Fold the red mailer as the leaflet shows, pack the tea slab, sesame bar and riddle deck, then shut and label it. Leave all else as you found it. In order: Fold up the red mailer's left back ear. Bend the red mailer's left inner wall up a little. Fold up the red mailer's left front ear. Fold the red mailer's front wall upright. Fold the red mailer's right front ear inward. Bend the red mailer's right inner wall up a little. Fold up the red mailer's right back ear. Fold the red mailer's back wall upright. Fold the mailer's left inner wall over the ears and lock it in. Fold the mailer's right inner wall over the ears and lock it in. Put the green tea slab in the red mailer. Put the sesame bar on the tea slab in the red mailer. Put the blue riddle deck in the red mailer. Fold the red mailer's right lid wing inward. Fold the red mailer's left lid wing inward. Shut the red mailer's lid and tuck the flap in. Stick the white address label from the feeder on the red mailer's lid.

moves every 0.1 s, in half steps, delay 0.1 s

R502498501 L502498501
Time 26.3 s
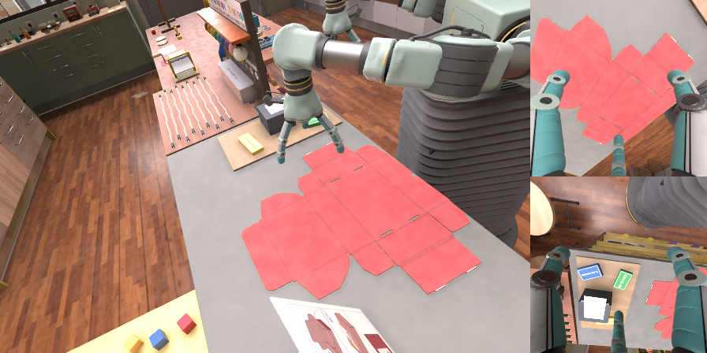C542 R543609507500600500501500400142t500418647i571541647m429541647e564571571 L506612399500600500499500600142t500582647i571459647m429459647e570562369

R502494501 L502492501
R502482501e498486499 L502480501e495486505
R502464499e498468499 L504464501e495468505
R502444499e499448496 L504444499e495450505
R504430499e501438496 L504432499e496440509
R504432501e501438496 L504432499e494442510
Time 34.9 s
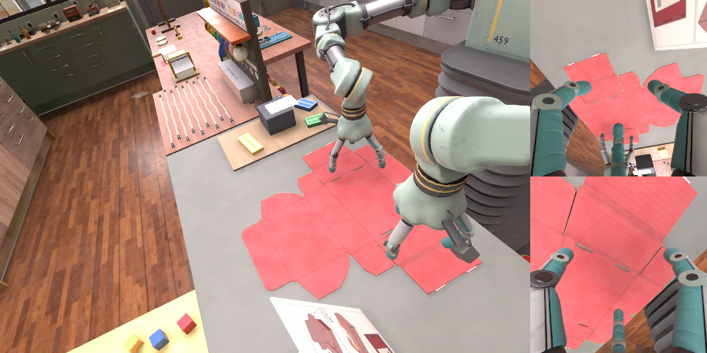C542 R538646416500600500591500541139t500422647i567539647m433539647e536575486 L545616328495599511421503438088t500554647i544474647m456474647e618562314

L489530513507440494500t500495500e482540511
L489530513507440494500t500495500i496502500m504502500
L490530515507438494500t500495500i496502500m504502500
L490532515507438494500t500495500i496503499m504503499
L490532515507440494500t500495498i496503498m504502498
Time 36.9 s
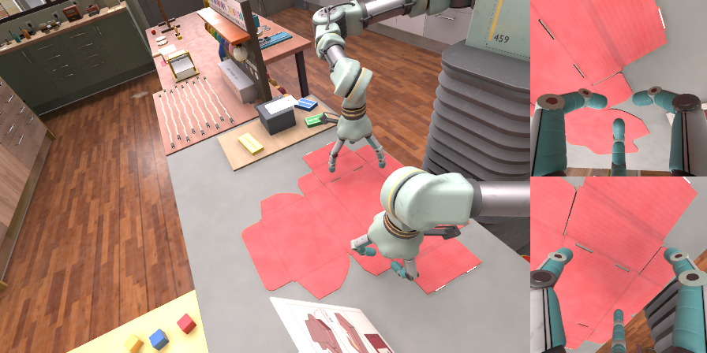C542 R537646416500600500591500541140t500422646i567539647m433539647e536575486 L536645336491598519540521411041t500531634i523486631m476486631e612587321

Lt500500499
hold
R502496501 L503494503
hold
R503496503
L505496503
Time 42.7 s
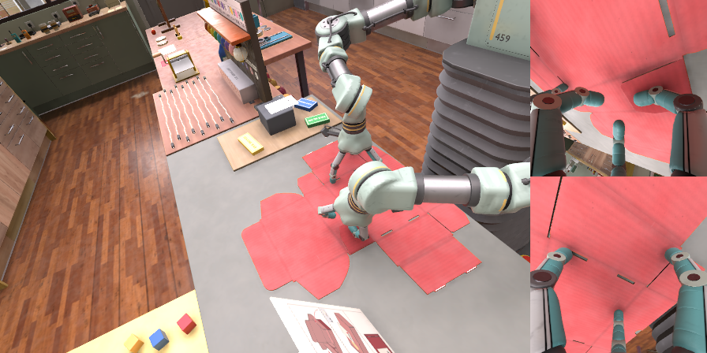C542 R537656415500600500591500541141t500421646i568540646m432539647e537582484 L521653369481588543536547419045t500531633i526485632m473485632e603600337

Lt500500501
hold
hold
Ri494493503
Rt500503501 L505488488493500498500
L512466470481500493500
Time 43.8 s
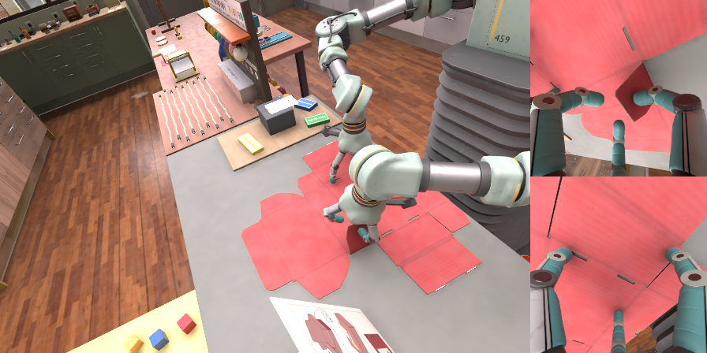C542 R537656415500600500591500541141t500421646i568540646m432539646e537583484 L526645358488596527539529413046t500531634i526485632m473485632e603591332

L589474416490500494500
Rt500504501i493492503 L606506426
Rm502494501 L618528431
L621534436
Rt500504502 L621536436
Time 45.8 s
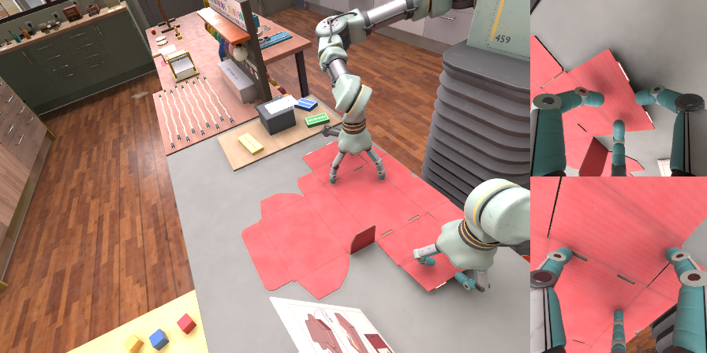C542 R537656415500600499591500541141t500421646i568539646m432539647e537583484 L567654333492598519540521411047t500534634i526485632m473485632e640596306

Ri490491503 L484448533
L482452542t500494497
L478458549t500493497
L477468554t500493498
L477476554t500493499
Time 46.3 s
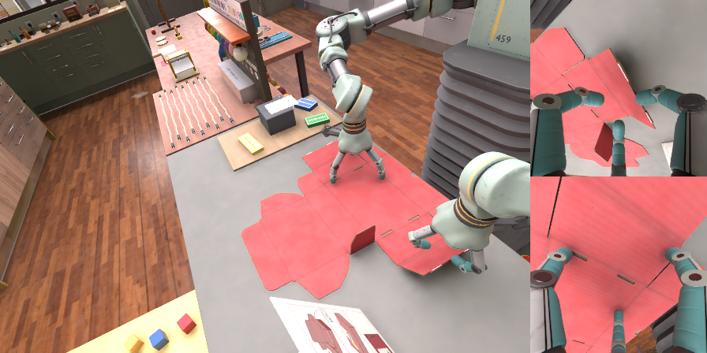C542 R537656415500600499591500541141t500421647i568539646m432539647e537583484 L565645338492598518540520411047t500533632i526485632m473485632e636591306

L480486547
Rt500507502 Lt500497501
Ri489491504 Lt500500502
L498502507
Lt500503502
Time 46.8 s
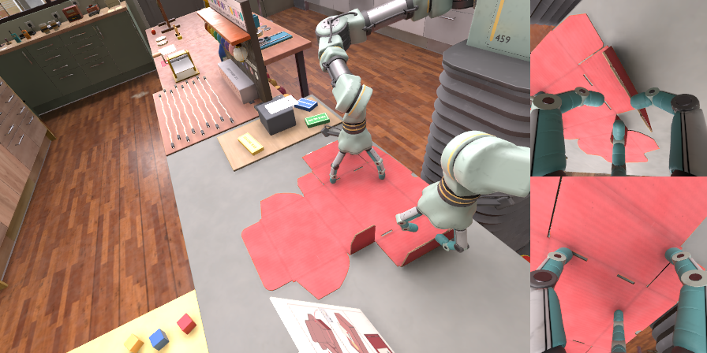C542 R537656415500600499591500541141t500421647i568539646m432539646e537583484 L561641345492598519540520411042t500526630i526485632m473485632e631590309

Lt500503503
Rm503493502 L502502499t500504503
L517492485t500504503
Ri489490504 L539484475t500504503
L573482495
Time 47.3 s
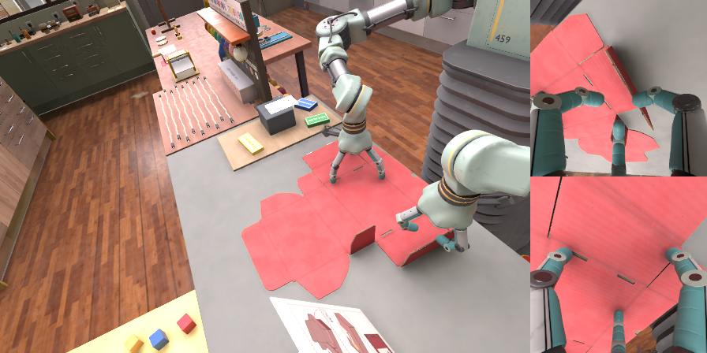C542 R537656415500600499591500541141t500421647i568540646m432539646e537583484 L562641345492598518540520410045t500530632i526485632m473485632e631590308

Rt500507502 L602486526t500501500
L617500557t500499499
Rt500508502 L614518570
L579554570
Ri488490505 L541588561
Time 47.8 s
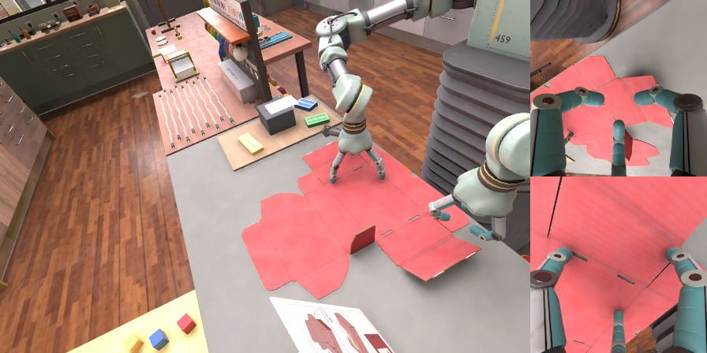C542 R537656415500600499591500541141t500422647i568539646m432539646e537583484 L580640350491598519540521411046t500531633i526485632m473485632e644591303

L509604549
Ri488489505 L495598536
Ri488489504m504492502 L491568529
L488536526
L490512523
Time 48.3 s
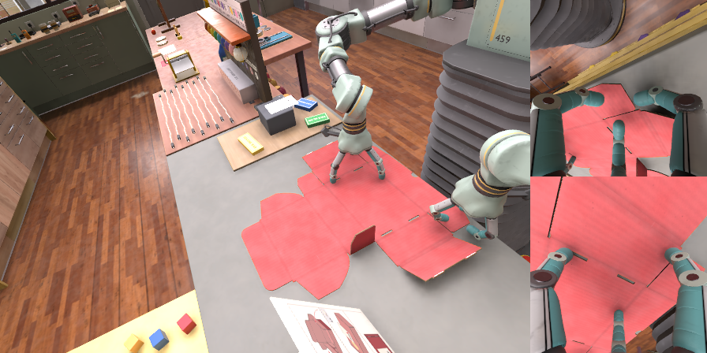C542 R537656415500600500591500541141t500422647i568539647m432539646e537582484 L585657359492598519540521411045t500531633i526485632m473485632e645603306

L491500519
L495490512
L496480509
L496468509
L495460512
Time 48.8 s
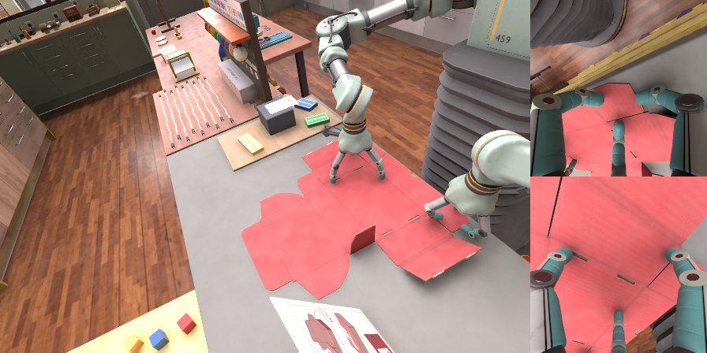C542 R537656415500600500591500541141t500422647i568539647m432539646e537583484 L583658362492598519540520411047t500534634i526485632m473485632e643604308

Ri487489503 L493454519t500496498
L490450523t500495497
L486450533t500494497
L482450540t500493497
L480458549t500492498
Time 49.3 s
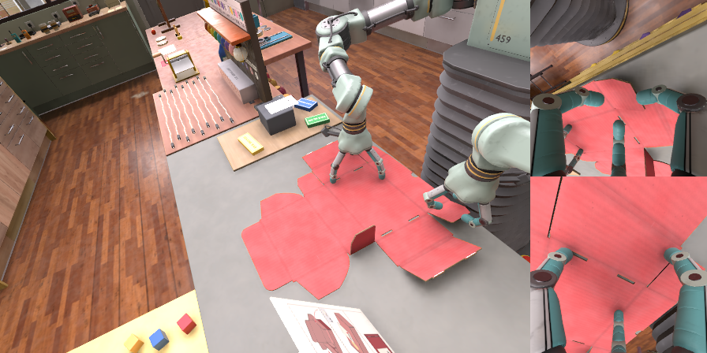C542 R537656415500600500591500541140t500422647i567538646m432539646e537583484 L582649365492598519540520411048t500535633i526485632m473485632e639600308

L477468554
Rm504492503 L473486561505500503500t500494500
Ri489491504 L471502568509500504500t500497502
L469516570516500506500t500501504
Ri490492504 L469526570523500508500t500505506
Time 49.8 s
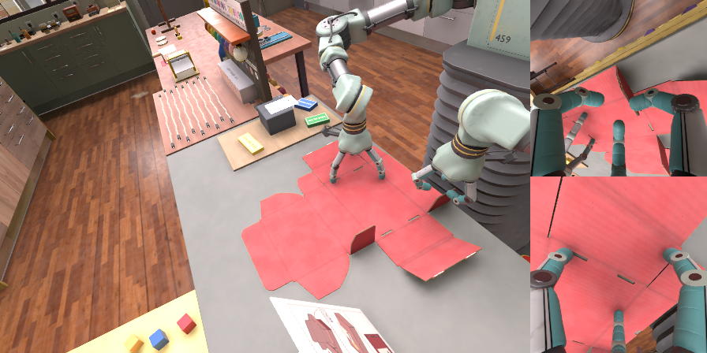C542 R537656415500600500591500541139t500422647i566538647m432539647e537582484 L578643375491598520540522411040t500523627i526485632m473485632e629599312

L472536566528500511500t500508507
L473534561531500514500t500505503
Ri491492504m505491503 L479538551528500513500t500504502
Ri491493504 L484540540524500512500t500504501
Ri491493503m505491502 L490530523517500508500
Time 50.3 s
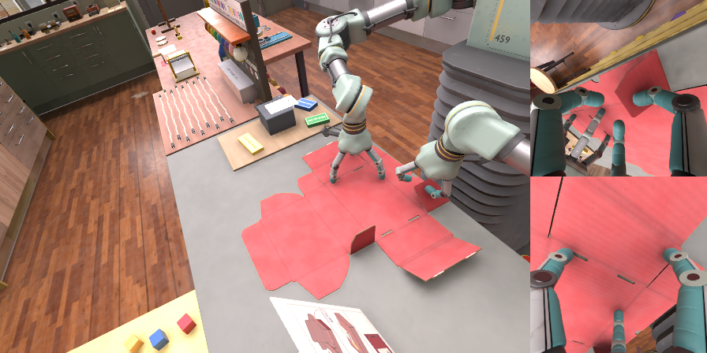C542 R537656415500600500591500541139t500423647i566538647m432539647e537582484 L572649388484592536537540416045t500531634i526485632m473485632e629611318

Rt500506502 Lt500501500
Ri492494503
Ri492494503 Lt500500499
Lt500499499
Ri493495502
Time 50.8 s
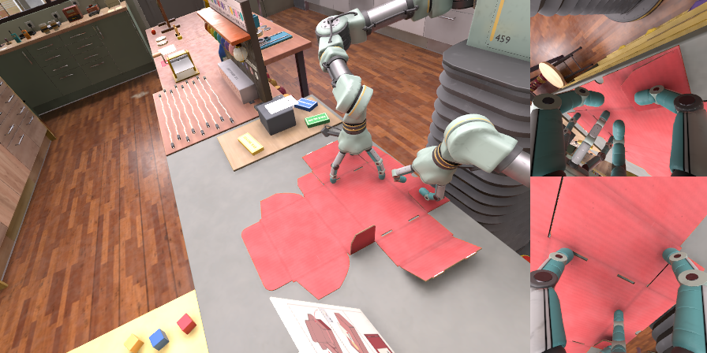C542 R537656415500600500591500541139t500423647i566538647m432539646e537582483 L570653391481588543536547419046t500533634i526485632m473485632e632616320

hold
Rt500505501
L499500502
Ri494496502
hold
Rm506490502
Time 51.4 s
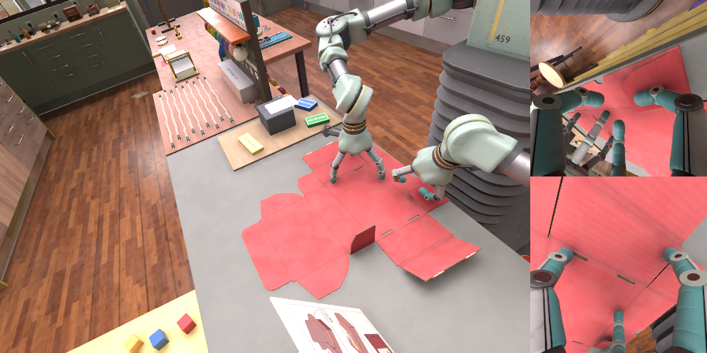C542 R537656415500600500591500541139t500423647i566538647m432539646e537582484 L570653391481588543536547419046t500532633i526485632m473485632e632616320

Rm506490503 Lt500499501
hold
Rt500504501i495497502m506491503
hold
Rm507493503 L506486492495500497500
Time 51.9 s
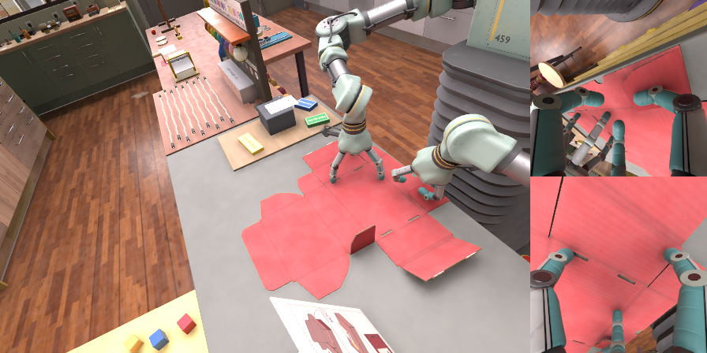C542 R537656415500600500591500541138t500423647i567538647m432537646e537582484 L570653391481588543536547419045t500531634i526485632m473485632e632616320

Rm507494503 L516462475484500494500
L527448453472500489500t500500499i498501499m502501499
Rt500503502i495497503m507495503 L533450437465500485500t500498499i499501500m502501500
L531470440459500480500t500495499i497502500m504502500
Rt500502501i495498502m507495503 L524494450452500478500t500497498i496502499m504502499
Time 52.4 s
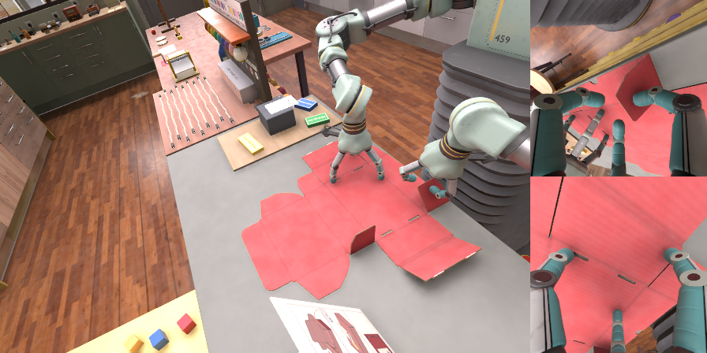C542 R537656415500600500591500541138t500424647i567538647m432537647e537582484 L575646384486595530538533414043t500530633i525486632m474486632e629608317

Rm507496503 L516508467455500479500t500493496i488507495m511506495
Rt500501500 L510512477462500483500t500486492i479512487m520511487
L508508483477500490500t500486493i481511488m519511488
Ri496498502m507496502 L508504485486500493500t500500503i504498505m497499505
Rt500499500m507497502 L509504489493500496500t500508506i508495509m492495509
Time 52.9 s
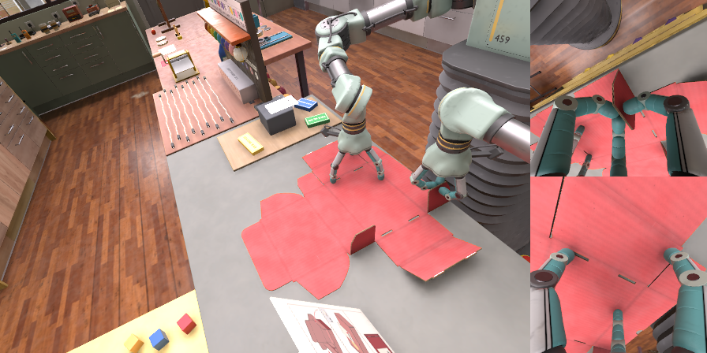C542 R537656415500600499591500541138t500424647i567539647m432538647e537582484 L578647377497600506541506409007t500516626i508496623m491495623e620597317

L509504489493500498500t500499502i497501502m503501502
L509502489t500487492i481510486m518510487
L508500490496500499500t500497501i500500502m500500502
Ri495499501m506498502 L508500492t500501504i501499506m499499506
Rt500499500 L505500495498500499500t500504504m499499506
